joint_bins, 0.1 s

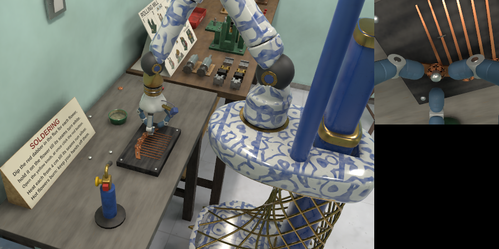R joints 12 35 27 126 -34 27 2, 416 72 34, -1 0 -100, 77 64 -1, 31, tips 0 -24 132, 21 11 132, -20 11 132. Torso joints 542. Base. Camera 59 994 821, 20 -77 -61, -95 -30 6

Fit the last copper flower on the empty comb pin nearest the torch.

131 126 131 128 130 131 125 57 128 128 128 128 128 128 128 128 128 128 128 128 128
